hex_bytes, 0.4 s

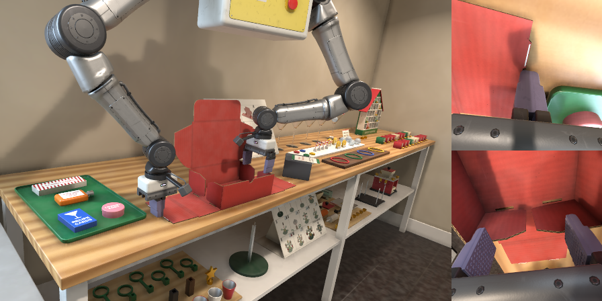R 151 333 1087, -1 100 1, -70 -1 72, 89. L -147 408 806, 2 100 2, -72 3 -70, 0. Base. Camera 1281, 3 26 97, 99 -11 0

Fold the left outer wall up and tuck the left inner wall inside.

8008008008008008000A78077C26D89218037F6FFF800800800
